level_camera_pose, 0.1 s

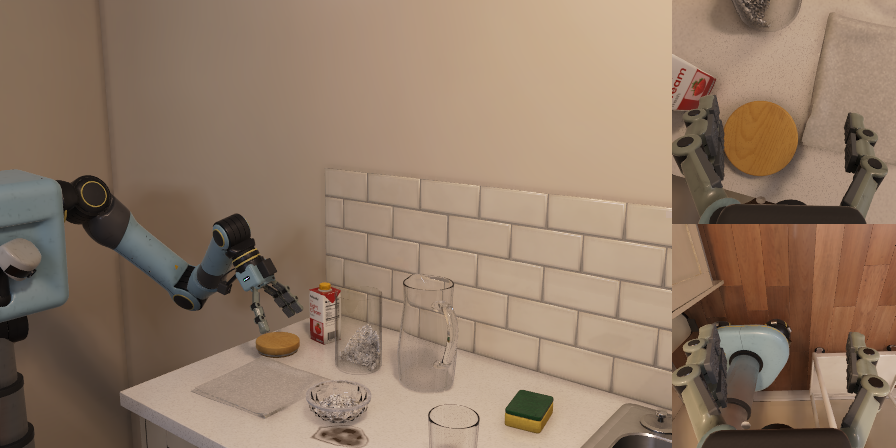R -557 727 974, 0 100 0, -65 0 -76, 104. L -123 547 1459, 48 84 -24, -45 0 -90, 104. Camera 1537, 0 22 98, 100 1 0
R361682493500600500435500424104 L469637615548584476455500410104

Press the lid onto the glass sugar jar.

L467637619536590474443500418104
